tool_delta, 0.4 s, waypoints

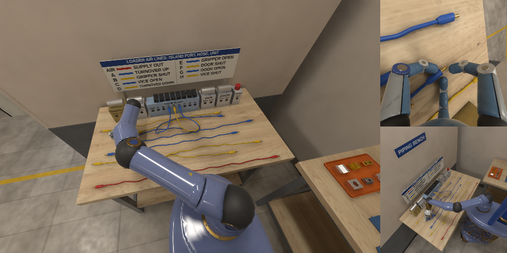R -404 702 452, -50 84 -23, -73 -26 63, 24, tips 0 -20 132, 17 10 132, -18 10 133. Base. Head -12 52. Camera 710, 0 79 62, 100 0 0

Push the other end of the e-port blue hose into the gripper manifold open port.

R485506492496498508500t500500501i500500500m500500500 B500500500
